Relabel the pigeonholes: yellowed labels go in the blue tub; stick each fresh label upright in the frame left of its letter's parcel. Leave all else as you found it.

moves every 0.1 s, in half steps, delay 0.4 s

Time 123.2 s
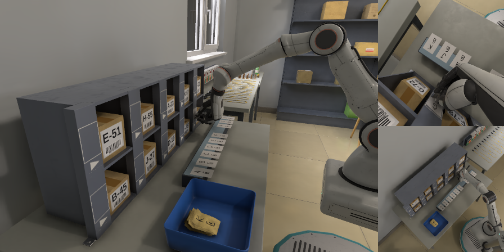C521 R517597543429555543560580498000t522558676i534578678m509578678r486557591l470556583e618497455

hold
hold
hold
hold
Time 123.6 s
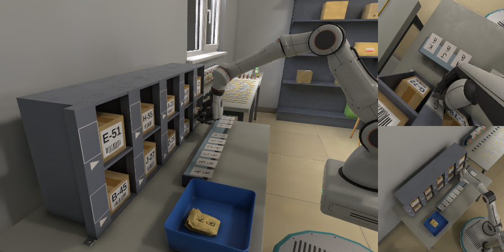C521 R517597544429555543560580498000t522559676i534578679m509578678r486557591l470556583e618497455

R498498501
R496498500
R494498501
R492496502
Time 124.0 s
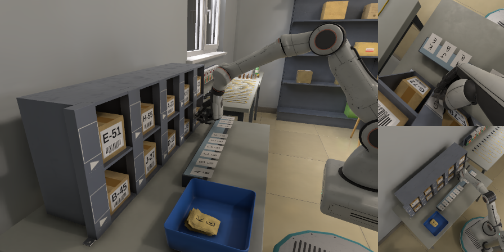C521 R517597544429555543560580498000t522559676i534577678m509577678r486557591l470556583e618497455

R492498502
hold
hold
R502498499500500500500
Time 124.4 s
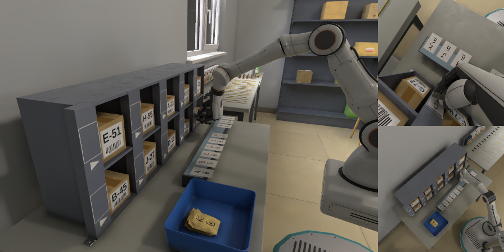C521 R517597544429555543560580498000t522560676i534579679m509578678r486557591l470556583e618498455

hold
hold
hold
R502498499
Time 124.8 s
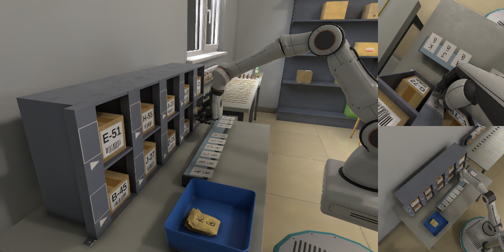C521 R516597544429555544560580498000t522561676i534579679m509578678r486557591l470556583e618498455

hold
hold
hold
hold
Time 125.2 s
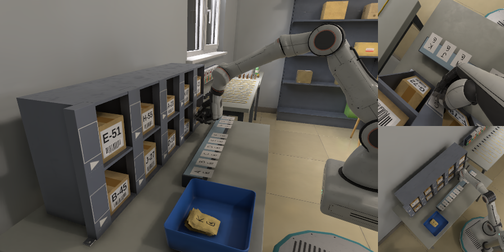C521 R517597544429555543560580498000t522560676i534579679m509578678r486557591l470556583e618498455

R496498502498500496500t500499500i500499499
R493496503498500492500t500499500i500501500m500501500
R493498503498500492500
R495500503498500492500t500497501i500501500m500502500
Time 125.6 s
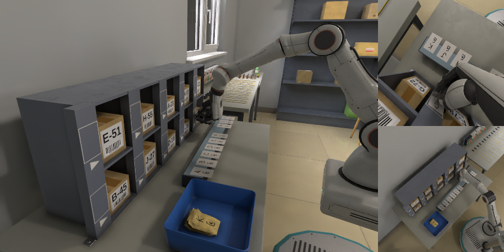C521 R517597544429555543560580498000t522560676i534579679m509578678r486557591l470556583e618498455

R497502504497500493500t500495501i500502500m500502500
R499504503497500495500t500493501i500503500m500503500
R503504501499498494500t499484501i500508499m500508499r500500501l500500501
R505502502498498492500t499474501i500513498m500513499r500500502
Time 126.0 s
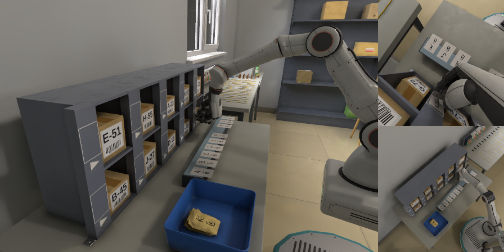C521 R516597544432559543564577496000t522562675i535581679m509579678r486557591l470556583e615500456

R509500500497500493500t498470502i500515499m500510500l500500502
R507500501496500491500t498468504i499514500
R504498500497500488500t497468505i499512500
R500496500497500488500t498483503i499506500
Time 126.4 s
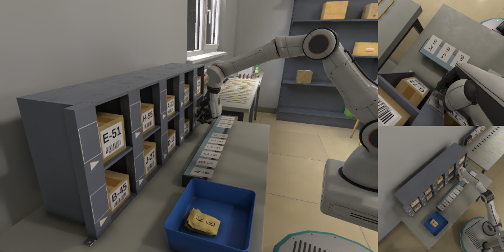C521 R516597544435563541568573495004t523560673i534584678m509586678r486557592l470556583e614501457

Rt499493503i501501501r499500499l501500499
Rt499496503i501501502
Rt499497503r500500498l501500498
Rt499496502i500499500
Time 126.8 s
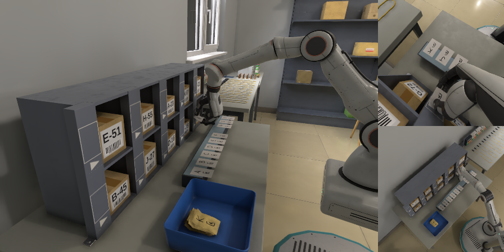C521 R519598544440569540573567493031t522543674i532597676m509594678r486557593l469556585e612503458

Rm500499500l500500499
Rt499495501i500498500
hold
hold
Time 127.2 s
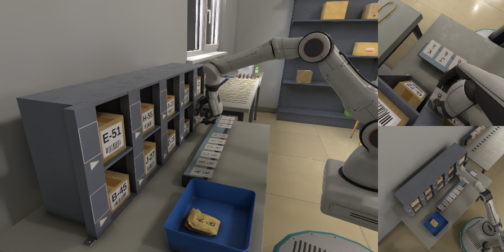C521 R519597544441571539574566492029t522545675i533598678m509594678r486557592l470556583e611504458

Rm500499500
hold
R502500499
R505500497
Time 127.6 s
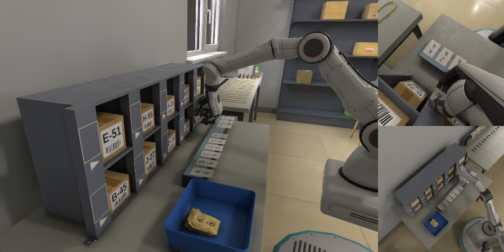C521 R519598544441571539575566493027t522546675i533596678m509593678r486557591l470556583e611504458

R507498497
R509496496
R510496497
hold
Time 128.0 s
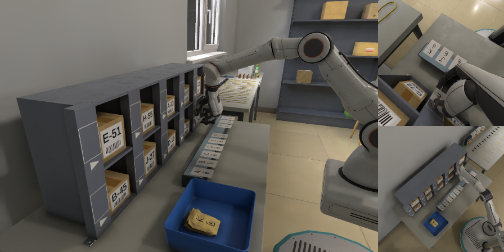C521 R519598544441571539575566493028t522545675i533596678m509592678r486557591l470556583e612503458

R504496498
hold
hold
hold
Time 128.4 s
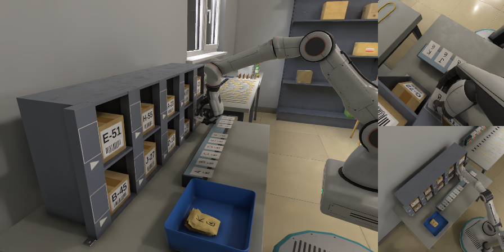C521 R520597543441571539575566493031t522541676i533596678m509592678r486557591l470556583e613502458

R504498498499502503500
R507498497502504508500
R506496495502506514500
R506496495503508521500
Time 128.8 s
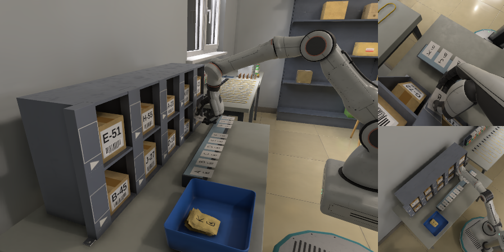C521 R520597543441571539575566493031t522541676i533596678m509592678r486557591l470556583e613502458

R504494494503510525500
R504494494502512528500
R500494496502510528500
R497496495503508525500
